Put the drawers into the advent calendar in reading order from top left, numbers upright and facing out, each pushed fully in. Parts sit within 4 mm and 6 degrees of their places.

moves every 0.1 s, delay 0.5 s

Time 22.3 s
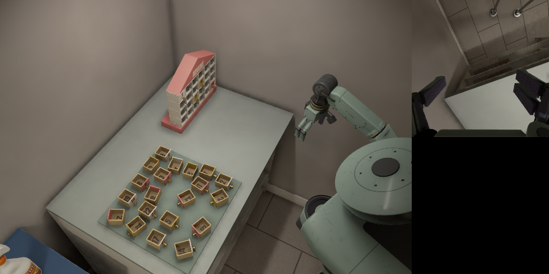C550 R605765484500600500421500439120e663737422

hold
R499499500
R495496502501500501500
R489491505503499502500
R481485507505499503500e494500509
R474479509507499505500e491501513
R465472510509499507500e488501517
R458466510511499509500e485499519
R452459507512498511500e482498521
R447452504512497514500e478498523
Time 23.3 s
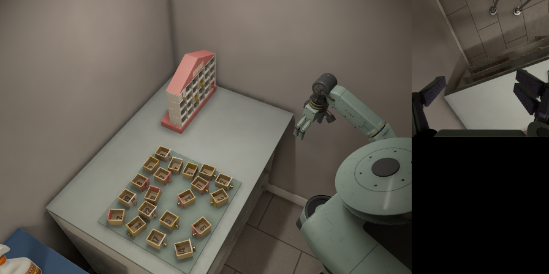C550 R602763485498600503421500438120e661737424

R442445499512497517500e474498525
R440440493511497520500e472499525
R437431485510495523500e467499526
R440427478508494526500e464499526
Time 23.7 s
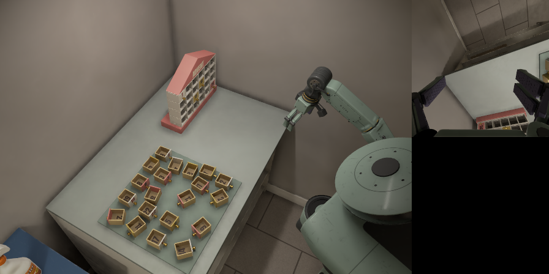C550 R587750489487598516422500437120e655736433

R444423470505493529500e462500525
R451419463502492531500e458500524
R460418458499491532500e455501522
R471419455495489533500e454502520
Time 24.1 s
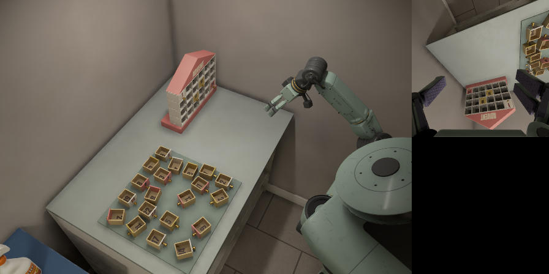C550 R562726488462587531426492433120e642735443

R481419453490486534500e451502518
R493422456486484533500e449504515
R504427461483483532500e448504512
R514433468480481530500e449504508
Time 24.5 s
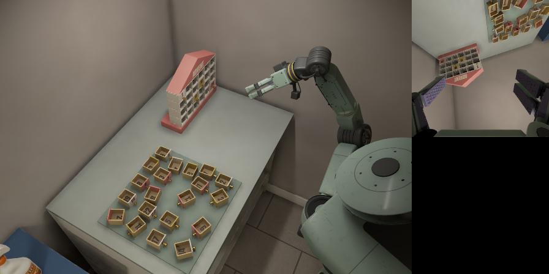C550 R542697477432566531439472426120e629734451

R521440477478479528500e449505505
R525447488476477525500e448505502
R526456498474476522500e449505499
R525463507473475520500e450506496
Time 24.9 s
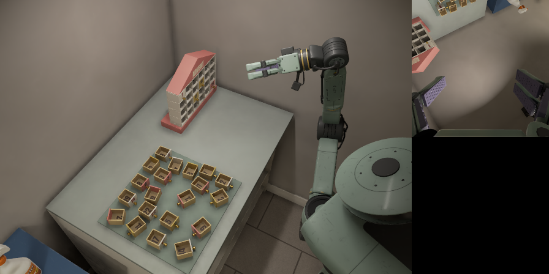C550 R533663458405530509474441424120e609733458

R523471516474474517500e452506493
R519478523475474514500e455505491
R513485527476475511500e459505490
R508491529477475510500e461505489
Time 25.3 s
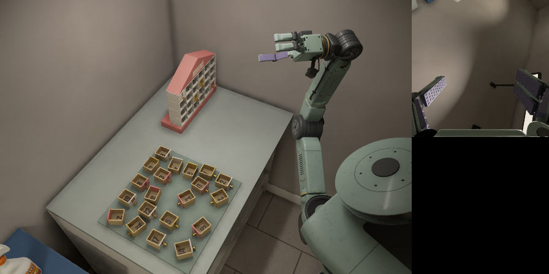C550 R541637447403488477523419446120e588734460

R502495530480477508500e464505487
R498499530482479506500e469503487
R495501528484481504500e473503487
R493503524486483504500e477503489
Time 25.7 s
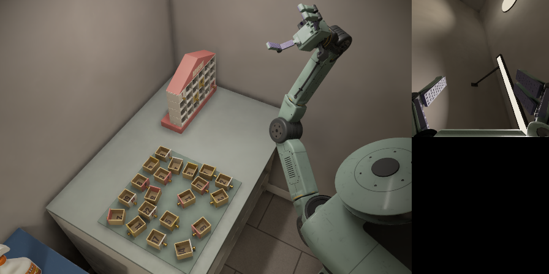C550 R552623454426450454556417499120e565736457

R492503520489486503500e481503490
R492503516491490502500e486502493
R495502510494493501500e491501496
R497502506497496500500e495501497
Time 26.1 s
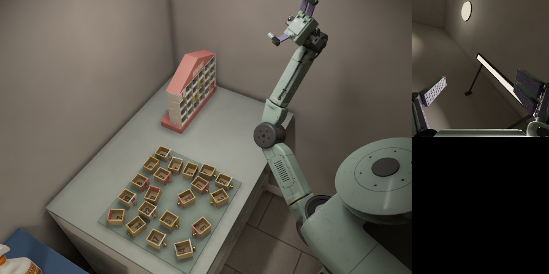C550 R553622465446432451558427536120e554737453

hold
R500500500499500500500
hold
hold
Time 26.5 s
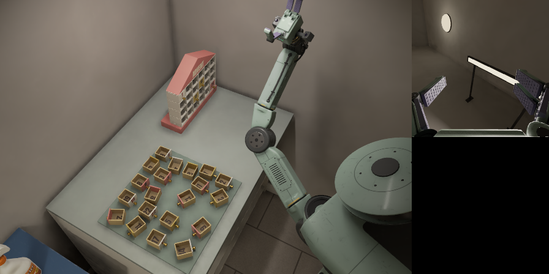C550 R550623474459422453551438559120e546738449

hold
R500499500500500501500
R499497500499499501500
R498494500497497502500
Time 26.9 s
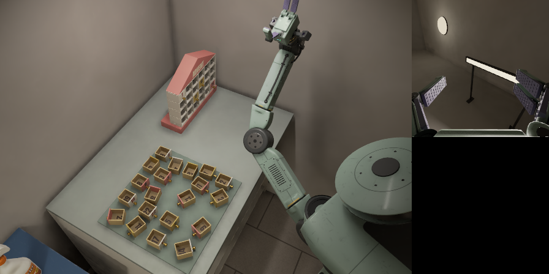C550 R549623475461420454549440563120e545738448

R497492499494496503500
R497490499492495505500
R496488499491493506500
R496486499489492507500
R498485499487490509500
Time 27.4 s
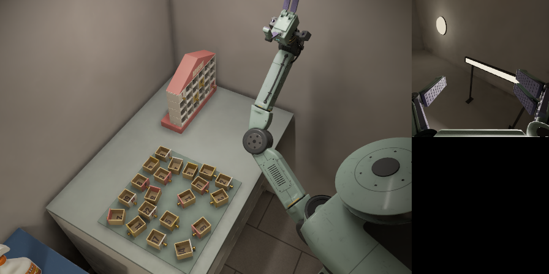C550 R549623475462419454549441564120e544738448

R499487501485489510500
R499489503483487511500
R501491504482485512500
R502495505481483513500
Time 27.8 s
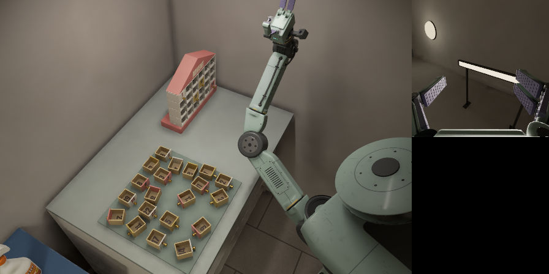C550 R547618475473412462547453575120e536738442

R503500507479482515500
R503507509478481516500e473502455
R504514511476479518500e475502452
R503523513476479519500e478502448
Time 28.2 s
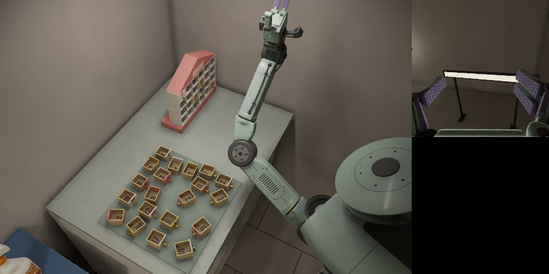C550 R547613476489403477539474588120e528738433

R501532514475478520500e481500444
R498542514474477520500e484501440
R495551512473477521500e489500439
R492560509472477522500e492501437
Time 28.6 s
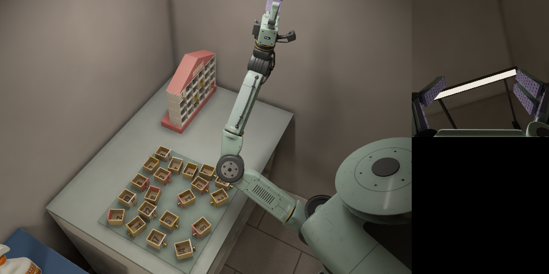C550 R548614479514402511512512598120e514739412

R488568505471478522500e498502441
R486575500470480522500e501505444
R480580494470481521500e505506446
R479585487469483521500e510504446
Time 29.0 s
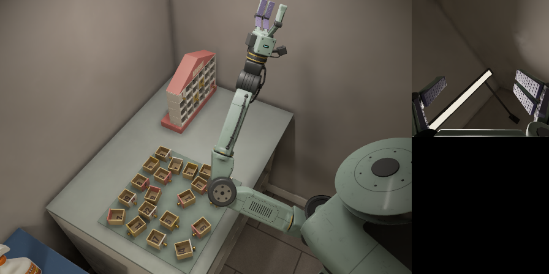C550 R548629485530420552473545585120e507739387

R477586479468484520500e514502448
R476587471467485519500e518501450
R476584464468487517500e521500453
R477581459469489515500e523500456
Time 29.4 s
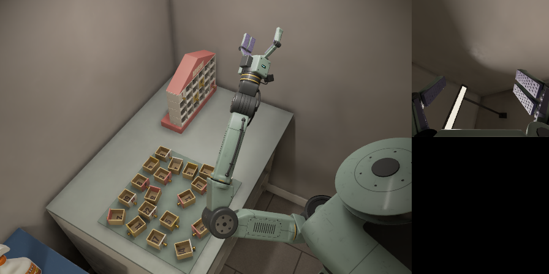C550 R543654487528453584438558553120e507739367

R479577453469490513500e525499459
R483570450470492511500e525498464
R486564448471493509500e526497468
R490557449473494507500e525497472
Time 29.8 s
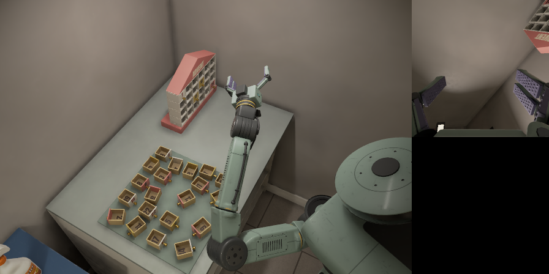C550 R532695476510507599412548505120e515741339

R493550450475495506500e524497476
R496541455479496504500e522496481
R498534460481496502500
R499527466484497501500
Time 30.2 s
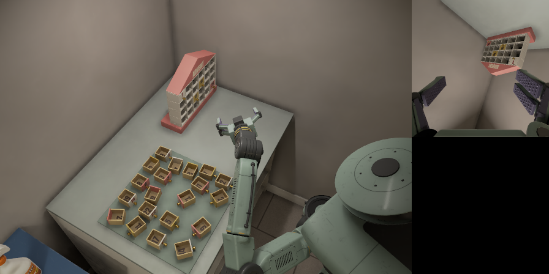C550 R524726456491547588406527477120e526742322

R500521472487498501500
R501515479490499501500
R501509486493499500500
R500504494
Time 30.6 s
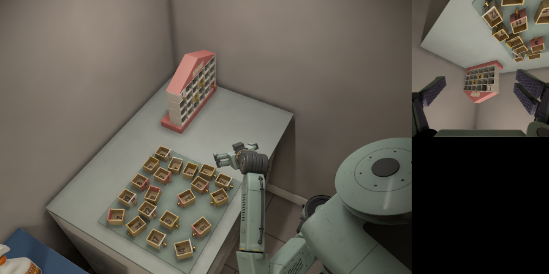C550 R521745437481570569407510465120e533742314

hold
R500500500
hold
hold
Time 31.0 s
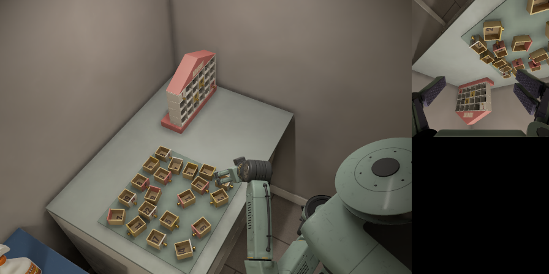C550 R521754424478581554408501461120e539742309

B500499501
B501496504
B502492509
B504487515
B505481521
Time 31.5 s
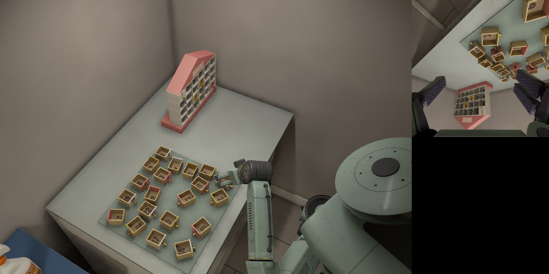C550 R521756423478583552408500460120e539742309

B507476526
B508473530
B509470533
B510466537
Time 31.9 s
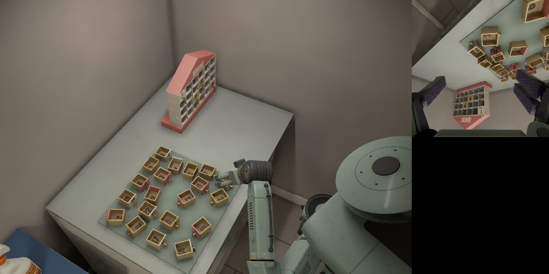C550 R521756423477583551409500459120e541742309

B511463541
B512461544
B513458547
B513458547
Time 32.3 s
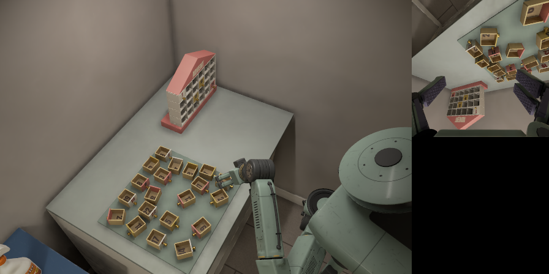C550 R520756423473583550413500451120e548742311

B513458547
B513456549
B514455549
B514456549
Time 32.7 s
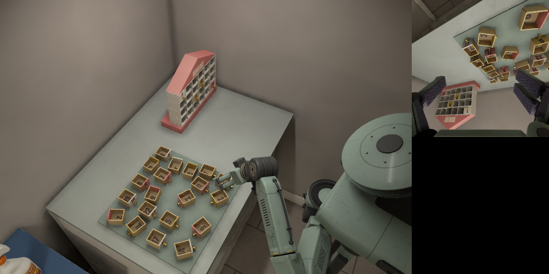C550 R519756423466583545420500440120e564742316

B513459546
B512461544
R500500500 B511463541
B510465539
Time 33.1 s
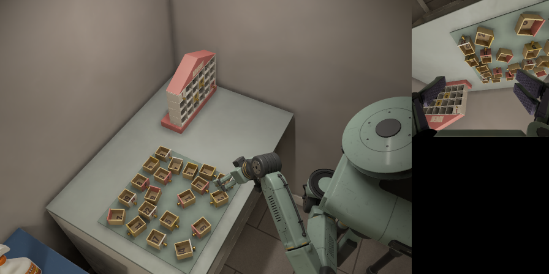C550 R518755423460583540430500429120e578742324

B509468535
B508472532
B507476528
B506480522
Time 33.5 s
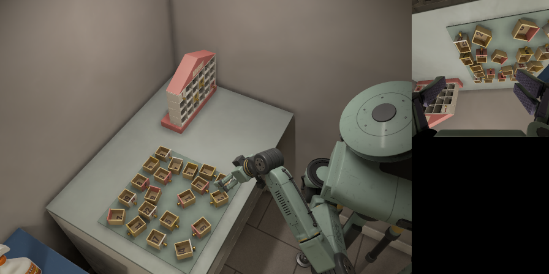C550 R517755423456583535439500421120e586742330

B504485516
B503490511
B501495506
hold
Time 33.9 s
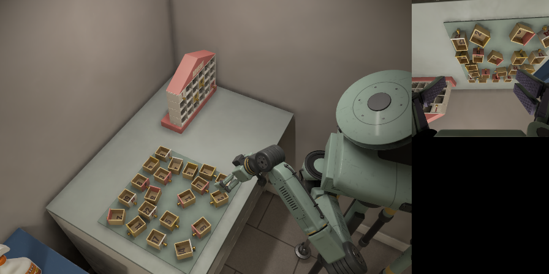C550 R516756422452583530448500415120e597742339

hold
hold
hold
R498502500500505500460
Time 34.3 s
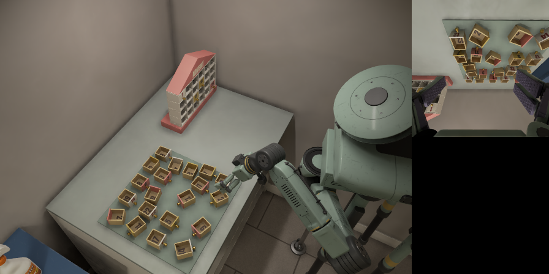C550 R516756422451583528451500413120e599742342

R497504500500510500460
R495506501500515500460
R494506501501517501460
R494507501501518501460e483522497
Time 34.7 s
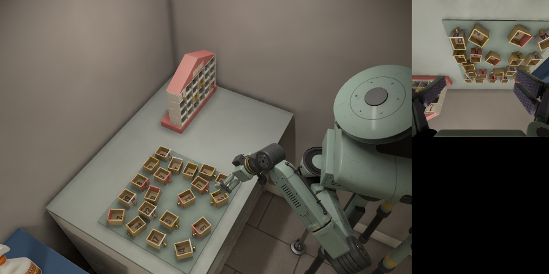C550 R516756422451583528451500413120e599742342

R494508501500519500462e481520498
R494507501500519500500e480519499
R494507501500519500500e479519500
R495507501500518501500e481518501
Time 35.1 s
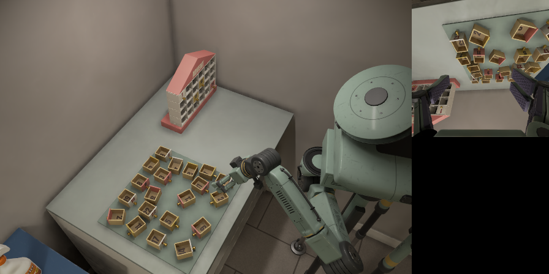C550 R514757422456582536437500422106e595747340

R495507501501518501500e480516503
R494507501501519500500
R494507501500519500500
R494508501500519500500
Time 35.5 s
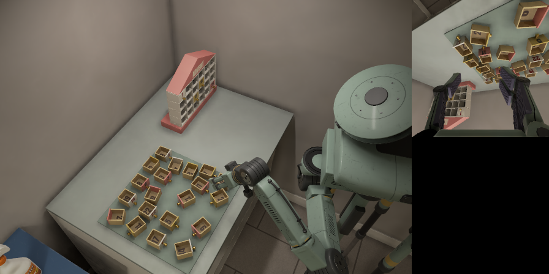C550 R512760423467582547418500443069e587757339

R494507500500518500500
R494507500500518500500e480508506
R495507500500518500500e482506506
R495507501501518500500e480505508
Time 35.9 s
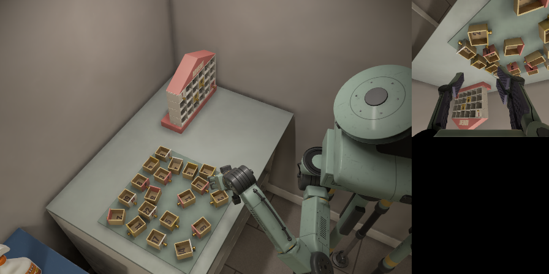C550 R509764423483581556404500471063e576766341

R494508501501519500500
R494507500500519500500
R494508500500519500500e481497509
R494507500500518500500e487488506
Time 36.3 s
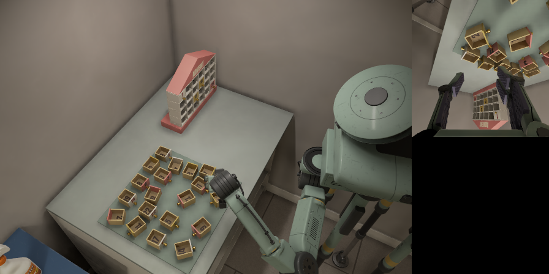C550 R507766423497581559400500494063e569770343

R495507500500518500500
R495507500500519500500
R494508500500519500500
R494507500500518500500
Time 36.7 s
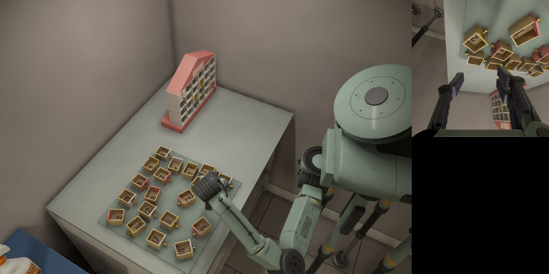C550 R505770423514580558403500522063e560772347

R495507500500519500500
R494507500500519500500
R494507500500519500500e501445503
R494507499500518500500e500447505
